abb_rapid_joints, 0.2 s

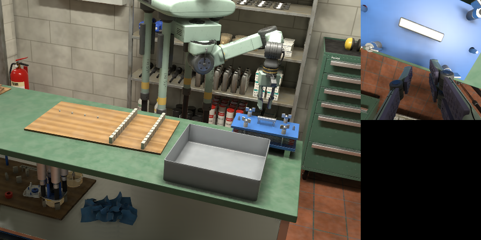R joints -80 110 77 118 67 92 -17, 613 120 171, 0 1 -100, -40 -92 -1, 29. Torso joints 603. Base. Camera 1988 -1041 870, -80 43 -42, 45 89 7
MoveAbsJ [-80.0,109.6,76.7,117.5,66.9,92.4,-17.0], vmax, fine, tool0;
g_MoveTo 29.2;
Set_torso [602.6];
Set_base [0.0,0.0,0.0];

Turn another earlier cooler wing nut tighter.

MoveAbsJ [-80.5,110.2,75.7,120.6,65.6,91.7,-48.5], vmax, fine, tool0;
